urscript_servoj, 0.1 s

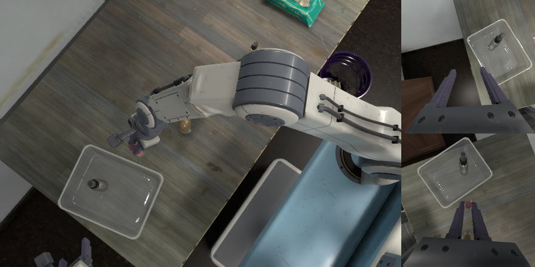R joints -25 48 100 45 19 101, 731 91 899, 17 34 -92, 90 -45 0, 16. L joints 36 37 121 79 18 59, 681 381 920, 42 -8 -90, -18 -98 0, 60. Torso joints 758. Camera 511 107 1804, 11 -16 -98, -81 -59 0
servoj([-0.4422, 0.8380, 1.7447, 0.7813, 0.3391, 1.7600]) # right
rq_move(202) # right
servoj([0.6230, 0.6528, 2.1105, 1.3795, 0.3194, 1.0228]) # left
rq_move(64) # left
set_torso([0.758])

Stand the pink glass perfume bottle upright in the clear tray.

servoj([-0.5790, 0.8954, 1.6299, 0.6688, 0.3705, 1.9095]) # right
rq_move(255) # right
